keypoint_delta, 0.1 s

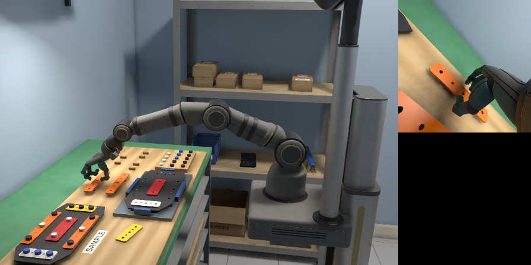R -352 580 1292, 0 100 0, -99 0 17, 19, tips 14 17 90, 14 62 92, 5 36 62. Base. Camera 608, 0 30 96, 100 -1 0

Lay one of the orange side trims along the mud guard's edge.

R500506499504499500495499502t501499500i500500501m500501500 B500500500
